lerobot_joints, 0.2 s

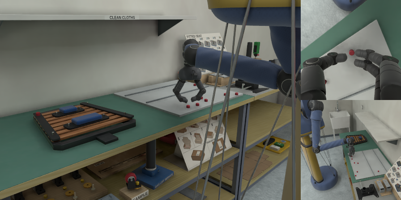R joints -20 3 29 119 45 -107 -95, 319 -547 805, 0 0 -100, 91 42 0, 18, tips 0 -21 158, 15 19 160, -15 19 160. Torso joints 924. Base. Camera 82 763 1199, 30 -91 -28, -95 -32 0
{"j1.pos": -20.4, "j2.pos": 2.9, "j3.pos": 28.7, "j4.pos": 118.8, "j5.pos": 45.4, "j6.pos": -106.8, "j7.pos": -95.2, "grip.pos": 12, "thumb_x.pos": 0.0, "thumb_y.pos": -21.3, "thumb_z.pos": 158.4, "index_x.pos": 15.2, "index_y.pos": 19.5, "index_z.pos": 160.1, "middle_x.pos": -15.2, "middle_y.pos": 19.5, "middle_z.pos": 160.2, "t1.pos": 924.5, "forward.pos": 0.0, "left.pos": 0.0, "turn_left.pos": 0.0}

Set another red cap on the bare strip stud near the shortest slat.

{"j1.pos": -19.7, "j2.pos": 1.6, "j3.pos": 29.3, "j4.pos": 117.5, "j5.pos": 45.6, "j6.pos": -104.9, "j7.pos": -96.6, "grip.pos": 12, "thumb_x.pos": 0.0, "thumb_y.pos": -21.5, "thumb_z.pos": 159.1, "index_x.pos": 15.2, "index_y.pos": 19.8, "index_z.pos": 160.0, "middle_x.pos": -15.2, "middle_y.pos": 19.6, "middle_z.pos": 160.2, "t1.pos": 924.5, "forward.pos": 0.0, "left.pos": -0.1, "turn_left.pos": 0.0}
